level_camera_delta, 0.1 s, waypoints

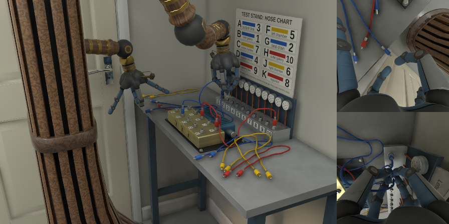R 267 531 1583, 14 99 4, 92 -12 -38, 8, tips 0 -14 178, 13 0 179, 0 13 178, -15 0 178. L -151 599 1567, 20 98 7, 33 0 -94, 20, tips 0 20 163, 146 0 158, 0 -20 163, -145 0 159. Camera 1485, -1 38 93, 100 3 0

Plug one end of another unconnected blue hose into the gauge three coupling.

R500502500501499500492t500520487i469500478m500471479r530498479 L501502500500501500499t500499500i500500500m500500500r498500498
